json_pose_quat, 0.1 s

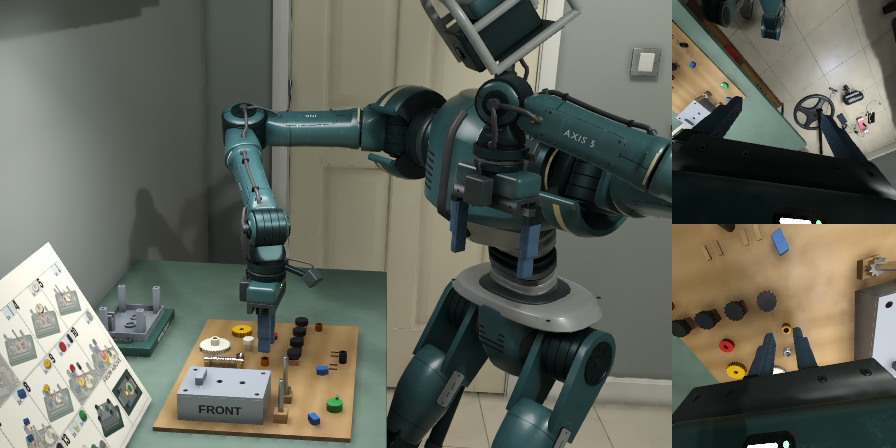R 412 -152 53, 0 -1 -100, 69 73 0, 26. L 308 248 314, 0 0 -100, 0 100 0, 110. Base. Camera 1094 943 671, -58 -76 -30, -80 59 3
{"right": {"position": [0.412, -0.152, 0.053], "rotation": [0.003, 0.369, 0.929, -0.004], "gripper": 0.026}, "left": {"position": [0.308, 0.248, 0.314], "rotation": [0.000, 0.000, -1.000, 0.000], "gripper": 0.110}, "base": [0.000, 0.000, 0.000]}

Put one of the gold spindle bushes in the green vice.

{"right": {"position": [0.414, -0.151, 0.043]}}
